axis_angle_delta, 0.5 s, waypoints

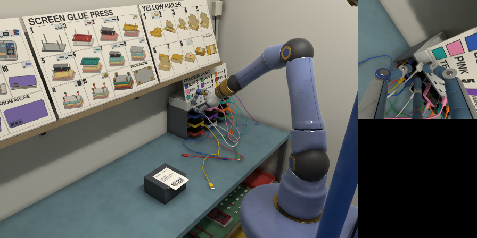R 641 -201 187, 76 3 -65, 32 -88 34, 27, tips 0 -21 146, 19 11 146, -19 11 146. Base. Camera -130 816 759, 59 -67 -45, -75 -66 0

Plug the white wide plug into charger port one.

position: 0.4 0.0 0.1; rotation: 0.45 -0.70 0.55 1.2; gripper: 1.6; thumb: 0.0 0.6 0.0; index: -0.5 -0.2 0.0; middle: 0.5 -0.3 0.0
base: 0.0 0.0 0.0
